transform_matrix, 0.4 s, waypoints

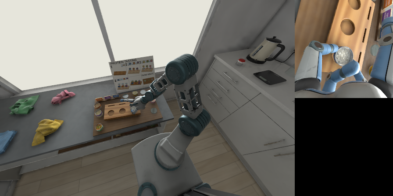R 468 107 61, 31 48 -82, 85 -52 2, 46, tips 0 -33 157, 116 0 144, 0 31 159, 23 0 98. Base. Camera 11 139 765, 58 -20 -79, -32 -95 0
matrix: 0.419 0.853 0.311 0.468 0.703 -0.521 0.483 0.107 0.574 0.016 -0.818 0.061; gripper: 0.046; thumb: 0.000 -0.033 0.157; index: 0.116 0.000 0.144; middle: 0.000 0.031 0.159; ring: 0.023 0.000 0.098
base: 0.000 0.000 0.000

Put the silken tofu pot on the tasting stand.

matrix: 0.420 0.853 0.310 0.468 0.703 -0.522 0.483 0.107 0.574 0.015 -0.819 0.061; gripper: 0.066; thumb: 0.000 -0.043 0.157; index: 0.117 0.000 0.144; middle: 0.000 0.042 0.158; ring: 0.023 0.000 0.099
